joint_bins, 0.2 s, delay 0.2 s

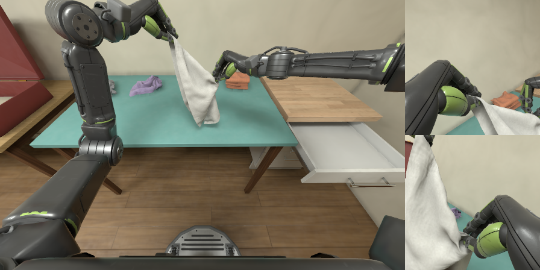R joints -58 144 52 90 42 5 94, 620 -49 1078, 27 60 -75, 73 37 57, 0, tips 14 32 124, 22 47 124, 4 48 126, -13 47 122, -28 49 110. L joints 65 13 -10 104 45 -78 17, 580 88 1211, 51 -55 -67, -67 23 -70, 0, tips 15 -41 125, 21 -51 126, 4 -50 127, -13 -47 122, -28 -49 109. Torso joints 345. Base. Head 0 48. Camera 102 0 1312, 67 0 -74, 0 -100 0

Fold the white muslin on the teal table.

128 128 128 128 128 128 128 72 128 116 130 129 141 128 128 139 129 129 141 128 129 139 127 128 128 128 128 128 128 128 0 128 128 128 128 128 128 128 128 128 128 128 128 128 128 128 128 128 128 128 128 128
